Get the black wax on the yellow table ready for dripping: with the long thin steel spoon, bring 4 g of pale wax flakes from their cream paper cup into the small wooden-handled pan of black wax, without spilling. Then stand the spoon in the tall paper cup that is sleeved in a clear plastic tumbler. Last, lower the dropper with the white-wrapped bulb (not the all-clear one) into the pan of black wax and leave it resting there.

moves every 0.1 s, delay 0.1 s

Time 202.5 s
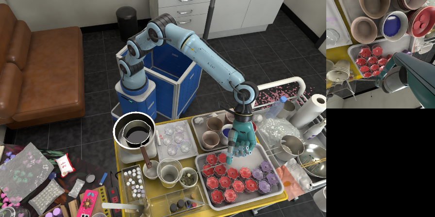C557 R568693319461530413549587508000t518547648i520560649m507554574r488551567l474550561e504638443

R500499500
hold
hold
hold
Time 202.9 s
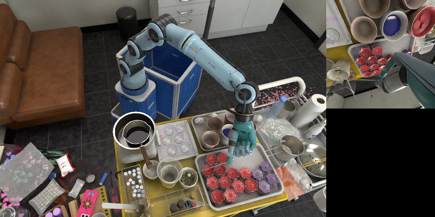C557 R569693319461529412548587507000t518547648i520560649m507554574r488551567l474550561e504639443

R500481500500501499500
R499463500501501498500
R495451506501502497500
R490454514
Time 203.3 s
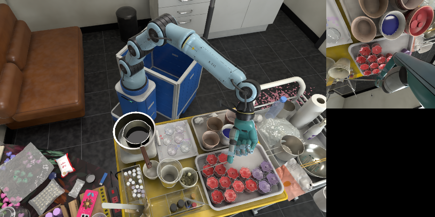C557 R569688319461529413549587507000t518547648i520560649m507554574r488551567l474550561e504638443

R482462528
R475471541501501499500
R469479551
R466482557
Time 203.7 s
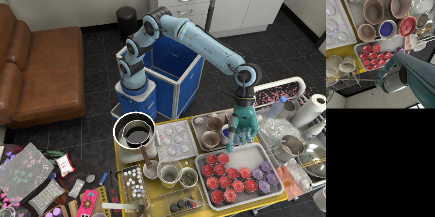C557 R564675326461531413551586507000t518547648i520560649m507554574r488551567l474550561e498632449

R464484560
R464485560
R462486556
R459486549501501499500
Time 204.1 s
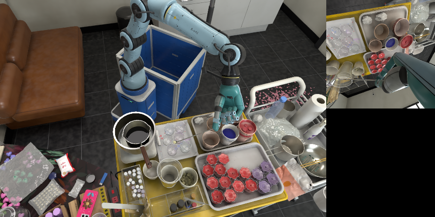C557 R553670345461531413551586507000t518547648i520560649m507554574r488551567l474550561e484623465

R452487535501501497500
R445489519502501496500
R439490503502500494500
R435489494502501491500
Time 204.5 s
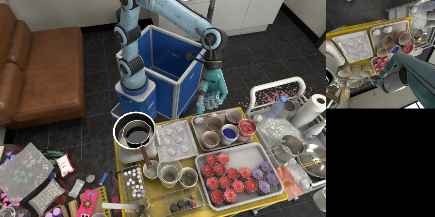C557 R538666358461532414553584508000t518547648i520560649m507554574r488551567l474550561e470617479

R436484490502501485500
R439478490501501478500
R443472492501502470500
R447467494500502464500
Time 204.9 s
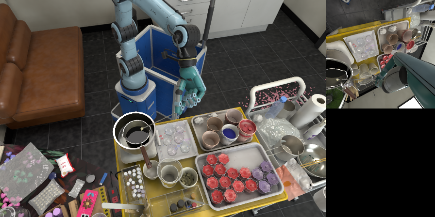C557 R518662355466540415565575509000t518547648i520560649m507554574r488551567l474550561e458616488

R449467496500503461500
R451468497499503460500
R451474498499503461500
R451479499498503461500
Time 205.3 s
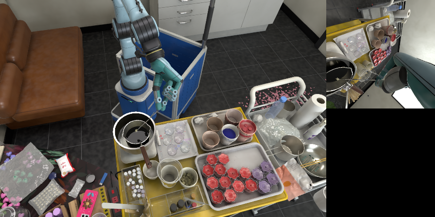C557 R501653354483552416590542508000t518547648i520560649m507554574r488551567l474550561e452615500

R448485499498503461500
R444491499498503460500
R441498499499503458500e512499498
R440504499499503457500
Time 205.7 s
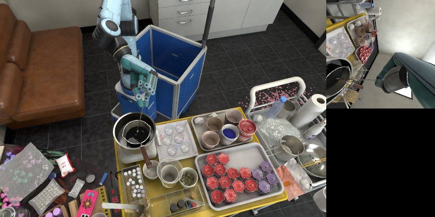C557 R486648354504554416600500505000t518547648i520560649m507554574r488551567l474550561e454616507

R439512499499503457500
R439518500498504457500
R449518500498503464500
R468513500499502477500
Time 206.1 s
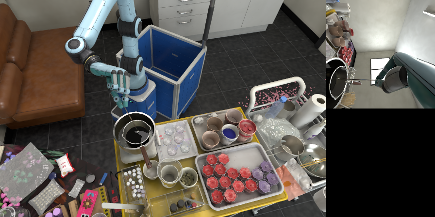C557 R467650354526546415589454502000t518547648i520560649m507554574r488551567l474550561e457616502

R486507500
R497503500500500496500
hold
hold
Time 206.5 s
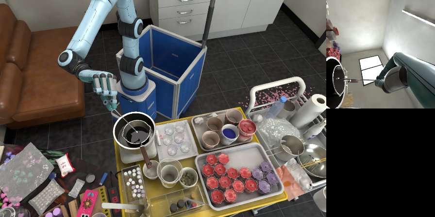C557 R459652354533539414578437501000t518547648i520560649m507554574r488551567l474550561e455616497

R521484499501498511500
R542469498502496522500
R561459499502494530500
R569462500503494532500
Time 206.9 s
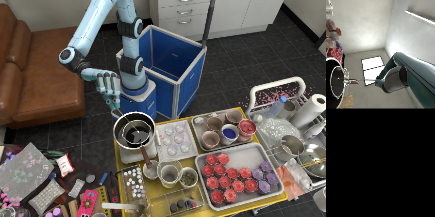C557 R465649353531543415583444502000t518547648i520560649m507554574r488551567l474550561e456616499

R576471503502494531500
R582481506502495528500
R586490508501495526500
R587496506501495525500
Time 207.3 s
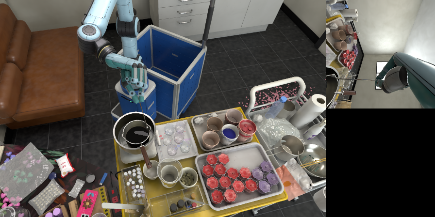C557 R488640354519555419597476507000t518547648i520560649m507554574r488551567l474550561e455616504

R582502495501495523500
R576506481501495520500
R567512462501496516500
R560516447501496513500
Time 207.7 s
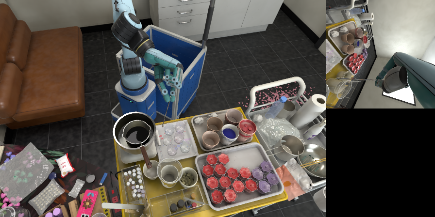C557 R513641353507560420599503511000t518547648i520560649m507554574r488551567l474550561e453615497

R555519437501497511500
R553522433501497511500
R550523433500497510500
R546526436500497509500
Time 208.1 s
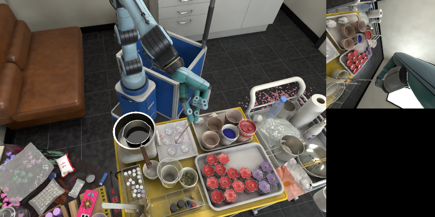C557 R532646335501562422597517515000t518547648i520560649m507554574r488551567l474550561e463617473

R534531445500498505500
R521537457501499500500
R504544471501499494500
R492549482502499490500
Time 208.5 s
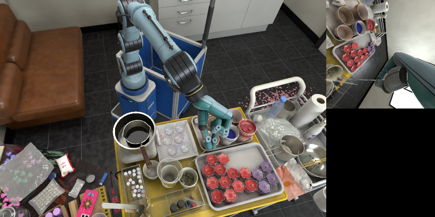C557 R544656316498563423596524517000t518547648i520560649m507554574r488551567l474550561e473624451

R485549490502500488500
R484546494502500487500
R487540497502500489500
R490533498501500491500
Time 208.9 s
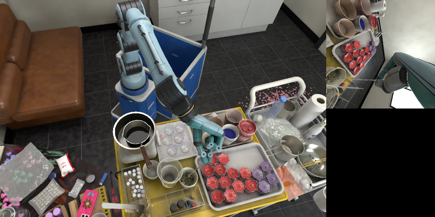C557 R541671311506565424598512518000t518547648i520560649m507554574r488551567l474550561e471625448

R496525499
R499519500
R503513501501500498500
R506508502
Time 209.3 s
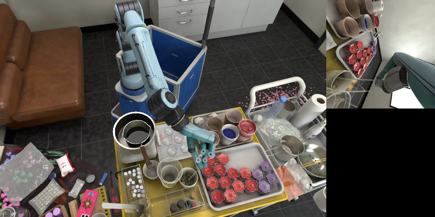C557 R540681311511565425598504518000t518547648i520560649m507554574r488551567l474550561e470626448

R508505502
R510503502
R510502502500500501500
R511502501499500503500
